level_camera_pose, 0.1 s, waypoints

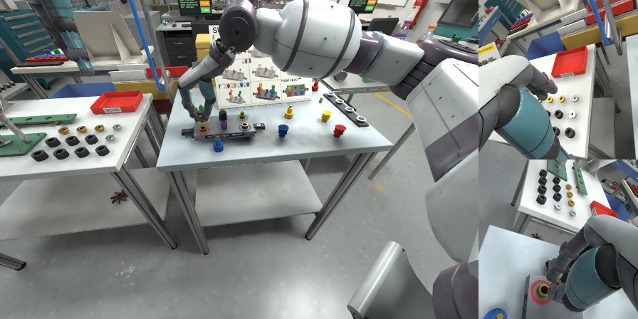R -118 285 484, 0 100 1, -98 0 21, 2, tips 22 46 153, 34 67 155, 9 69 154. L -332 108 409, 0 100 0, 62 0 -78, 119, tips 22 14 152, 30 -130 154, 6 -130 154. Base. Camera 374, 0 71 71, 100 0 0
R470571371500600501402500521002t500500500i500500500m500500500 L417527352500600500562500422119t500500500i500500500m500500500 B500500500

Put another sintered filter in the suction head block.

R471573370500600500402500522000t501506498i499498499m500497499
